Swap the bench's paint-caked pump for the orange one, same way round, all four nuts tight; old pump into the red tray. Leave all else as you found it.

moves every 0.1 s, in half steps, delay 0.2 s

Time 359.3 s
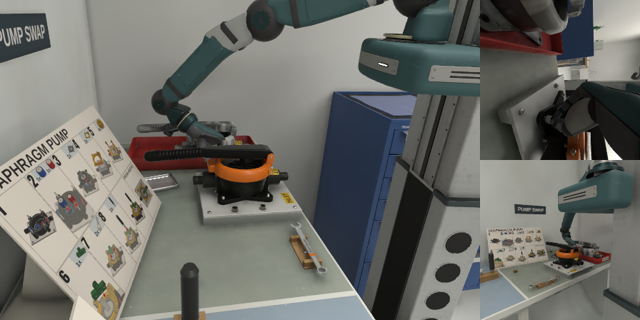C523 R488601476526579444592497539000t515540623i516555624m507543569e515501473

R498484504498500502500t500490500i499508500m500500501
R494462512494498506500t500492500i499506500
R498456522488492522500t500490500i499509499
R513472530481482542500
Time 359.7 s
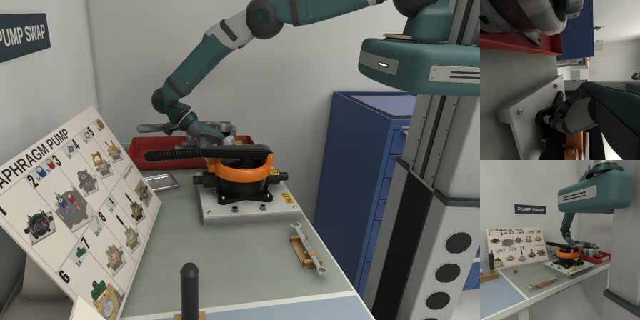C523 R488599476526579444592498539000t515536624i516558626m506543574e515500473

R527484536477472556500
R535490539479462566500
R539492543485450576500
R543494541497442580500
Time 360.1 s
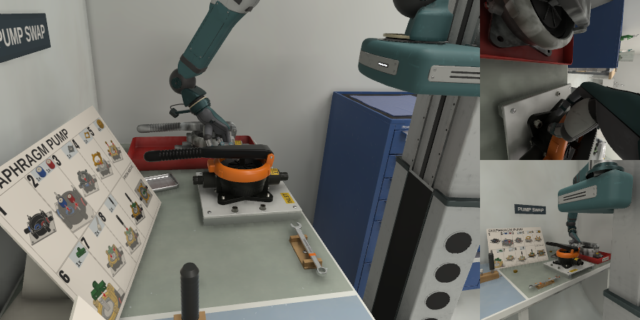C523 R490593483510576435580532550011t515529624i515564625m507544575e515476479

R545496537513438580500
R548502527527442578500
R552508515539450573500
R554514505547462567500
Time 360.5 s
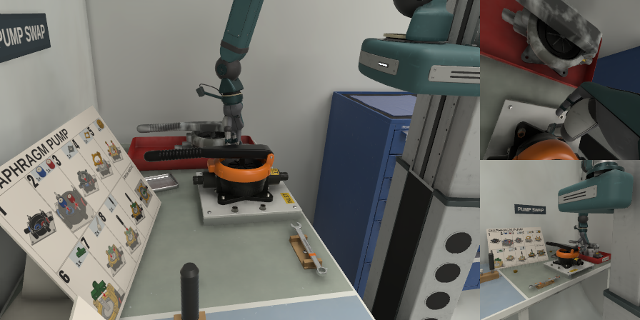C523 R499593492494577437525562574011t515528624i515565625m507544575e524453488

R556520499551472563500
R558528493553478559500
R556536489553484557500
R554544483555488557500
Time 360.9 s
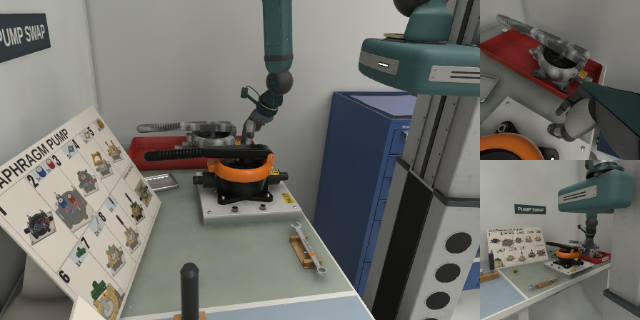C523 R509596494469587460479534591011t515528624i515565625m507544575e528452493

R540542483541492541500
R520536486518496522500
R504524492
R500512496
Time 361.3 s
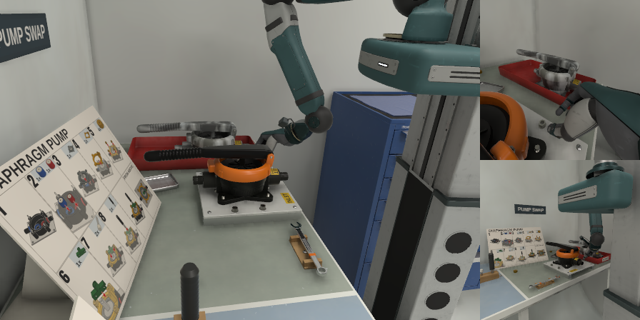C523 R517602493446582483466497594011t515528624i515565625m507544575e525483498

R500504498
hold
hold
R490504496498500500500
R476510492496498502500
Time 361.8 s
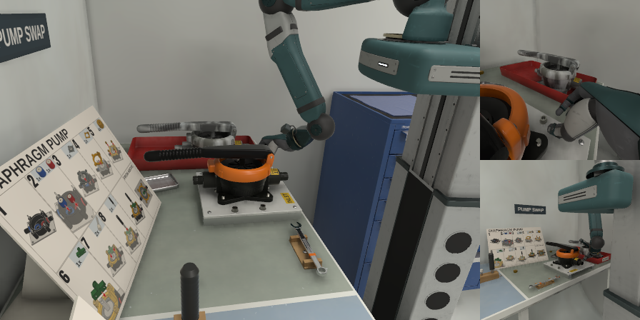C523 R517605492443580484466494594011t515528624i515565625m507544575e524488497

R470512491494496502500
R474514490496498502500
R482510494498498502500
hold
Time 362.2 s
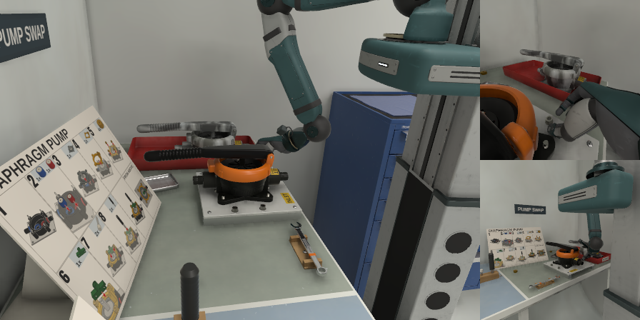C523 R513607490442580481464496593011t515528624i515565625m507544575e523489495

hold
hold
R500506502t498499500
Rt499504499i501496499m500500498
